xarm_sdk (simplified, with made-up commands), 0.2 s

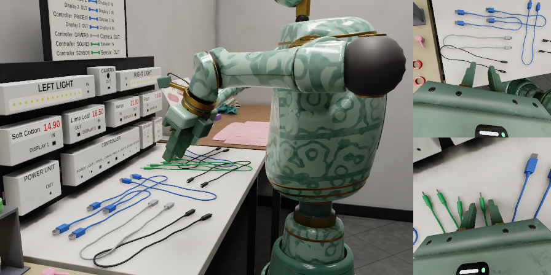R 483 -292 25, 50 -11 -86, -23 -97 -1, 28. L 362 351 202, 43 -26 -87, -50 -87 1, 28. Base. Camera 198 1179 425, 11 -97 -22, -99 -11 0
right.set_servo_cartesian([483.3, -292.0, 24.7, -179.2, -31.0, -13.8])
right.set_gripper_position(218)
left.set_servo_cartesian([362.3, 351.0, 201.9, 179.2, -29.8, -29.3])
left.set_gripper_position(218)
base.move(0.0, 0.0, 0.0)

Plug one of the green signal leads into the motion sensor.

right.set_servo_cartesian([482.9, -292.2, 19.5, -179.2, -31.0, -13.8])
left.set_servo_cartesian([362.1, 351.0, 201.9, 179.2, -29.8, -29.3])
base.move(0.1, 0.0, 0.0)
